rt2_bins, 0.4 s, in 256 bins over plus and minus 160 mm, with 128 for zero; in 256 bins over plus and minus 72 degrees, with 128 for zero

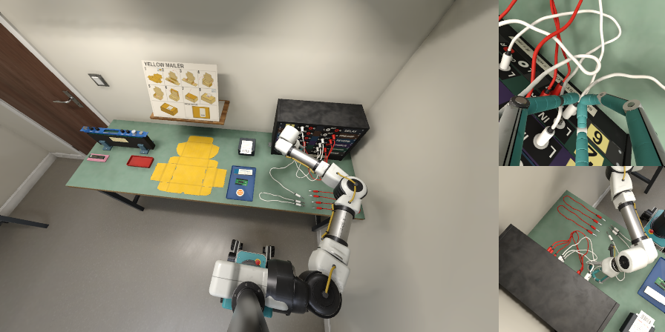R 745 -189 949, 29 -29 -91, -12 93 -34, 0, tips 0 -11 199, 3 2 199, -4 3 201. Base. Camera 78 4 1860, 50 8 -86, 16 -99 0

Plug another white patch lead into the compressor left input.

0 138 128 128 128 121 128 229 128 120 132 137 133 134 119 133 135 128 128 128
